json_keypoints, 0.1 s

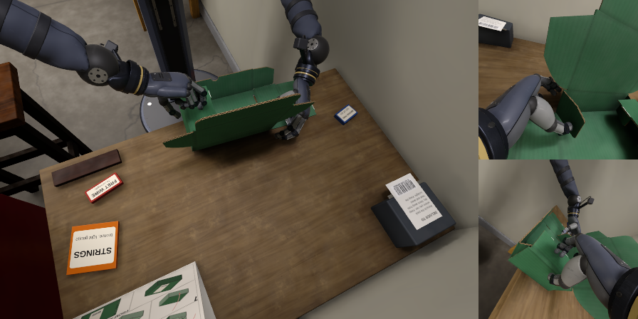R 463 -64 89, 25 20 -95, -4 98 19, 46, tips 15 16 124, 24 78 125, 6 77 125, -10 40 66, -21 39 60. L 558 142 40, 6 -82 -58, -100 -7 0, 71, tips 16 2 123, 24 -84 125, 6 -84 125, -10 -40 64, -22 -39 59. Base. Camera 844 -111 631, -35 19 -92, 39 92 5
{"right": {"points": [432.5, -87.4, 203.1, 463.8, -95.9, 83.0, 461.3, -31.3, 95.8], "thumb": [14.6, 16.4, 124.2], "index": [23.6, 77.7, 125.3], "middle": [6.3, 76.7, 125.1], "ring": [-10.0, 40.1, 65.7], "little": [-21.3, 39.1, 59.6]}, "left": {"points": [551.9, 240.3, 108.8, 513.0, 139.3, 39.9, 604.0, 145.5, 39.7], "thumb": [15.5, 2.0, 122.9], "index": [23.9, -84.1, 125.3], "middle": [6.3, -84.4, 125.4], "ring": [-10.1, -40.5, 64.3], "little": [-21.6, -39.0, 58.5]}, "base": [0.0, 0.0, 0.000]}

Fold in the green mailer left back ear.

{"right": {"points": [431.3, -82.0, 196.5, 462.6, -93.0, 76.2, 459.6, -25.4, 88.9], "thumb": [14.6, 16.2, 124.2], "index": [25.7, 83.7, 125.8], "middle": [6.5, 76.7, 124.9], "ring": [-10.1, 40.9, 65.2], "little": [-21.0, 39.1, 59.7]}, "left": {"points": [554.4, 247.8, 108.7, 522.0, 146.1, 39.7, 605.0, 154.0, 39.5], "thumb": [15.5, -8.0, 123.9], "index": [23.8, -83.3, 125.2], "middle": [6.1, -83.9, 125.6], "ring": [-9.9, -40.3, 64.9], "little": [-21.3, -39.0, 58.9]}, "base": [0.0, 0.0, 0.001]}
